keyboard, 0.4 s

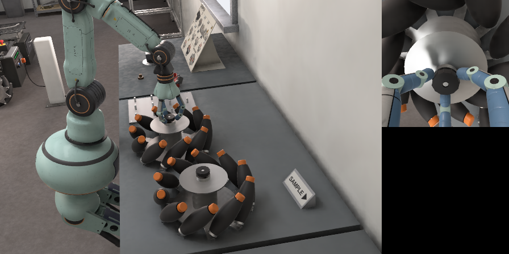R -136 756 1371, -2 100 -1, 48 0 -88, 40, tips 0 -28 146, 25 14 147, -24 14 147. Base. Camera 895, -4 51 86, 100 7 0

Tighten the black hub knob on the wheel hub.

> e5 x20 thumb 0 13 -4 index -16 -10 -7 middle 16 -9 -7
